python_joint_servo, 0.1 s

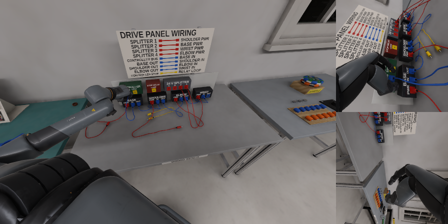R joints -31 74 28 138 45 -37 -16, 522 -392 284, 66 -41 -63, 64 75 19, 17, tips 16 23 123, 26 69 125, 6 44 75, -13 40 67. L joints -40 65 26 124 33 -36 3, 472 549 179, 37 49 -79, -92 30 -24, 16, tips 16 -24 123, 25 -69 125, 6 -44 73, -13 -41 65. Torso joints 688. Base. Head 30 44. Camera 120 41 597, 62 36 -69, 50 -86 0
right.servo_j([-0.540, 1.294, 0.491, 2.401, 0.786, -0.653, -0.277])
right.gripper.move(0.017)
right.move_thumb(0.016, 0.023, 0.123)
right.move_index(0.026, 0.069, 0.125)
right.move_middle(0.006, 0.044, 0.075)
right.move_ring(-0.013, 0.040, 0.067)
left.servo_j([-0.696, 1.127, 0.461, 2.171, 0.571, -0.624, 0.047])
left.gripper.move(0.016)
left.move_thumb(0.016, -0.024, 0.123)
left.move_index(0.025, -0.069, 0.125)
left.move_middle(0.006, -0.044, 0.073)
left.move_ring(-0.013, -0.041, 0.065)
torso.move(0.688)
base.move(0.000, 0.000, 0.000)
head.move(0.527, 0.769)

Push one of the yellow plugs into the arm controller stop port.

right.servo_j([-0.540, 1.294, 0.491, 2.402, 0.786, -0.653, -0.277])
right.move_thumb(0.016, 0.024, 0.123)
left.servo_j([-0.621, 1.036, 0.438, 2.290, 0.455, -0.955, 0.328])
left.move_thumb(0.017, -0.024, 0.124)
left.move_index(0.026, -0.069, 0.125)
left.move_middle(0.006, -0.044, 0.075)
left.move_ring(-0.013, -0.040, 0.067)
head.move(0.524, 0.769)
